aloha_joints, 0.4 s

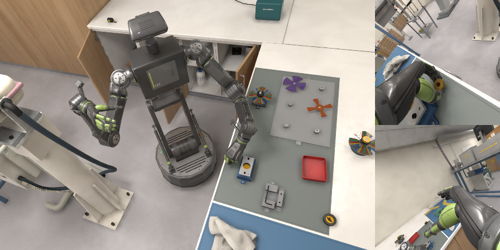R joints 49 32 29 126 74 -92 67, 417 -274 502, 40 89 -22, 89 -32 33, 96, tips 15 -12 123, 21 106 124, 4 106 125, -13 107 122, -28 104 102. L joints 48 25 -35 66 72 -77 -56, 568 160 14, 0 0 -100, -29 96 0, 25, tips 15 -25 124, 24 -65 125, 6 -65 125, -9 -41 58, -21 -40 53. Torso joints 463. Base. Camera 1195 -153 1280, -60 12 -79, 38 91 -15
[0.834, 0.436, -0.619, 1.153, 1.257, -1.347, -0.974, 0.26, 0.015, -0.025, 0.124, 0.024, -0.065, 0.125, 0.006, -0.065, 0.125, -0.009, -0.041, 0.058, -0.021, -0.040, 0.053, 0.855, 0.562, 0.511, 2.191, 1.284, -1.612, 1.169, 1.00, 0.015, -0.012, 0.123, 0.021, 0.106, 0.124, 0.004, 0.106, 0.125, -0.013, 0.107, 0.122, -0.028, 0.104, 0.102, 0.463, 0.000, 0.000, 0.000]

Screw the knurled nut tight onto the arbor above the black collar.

[0.879, 0.453, -0.607, 1.208, 1.267, -1.412, -0.910, 0.11, 0.017, -0.045, 0.119, 0.023, -0.055, 0.122, 0.006, -0.057, 0.122, -0.010, -0.042, 0.057, -0.021, -0.041, 0.051, 0.854, 0.562, 0.511, 2.192, 1.285, -1.613, 1.170, 1.00, 0.015, -0.012, 0.123, 0.021, 0.106, 0.124, 0.004, 0.106, 0.125, -0.013, 0.107, 0.122, -0.028, 0.104, 0.102, 0.463, 0.000, 0.000, 0.000]
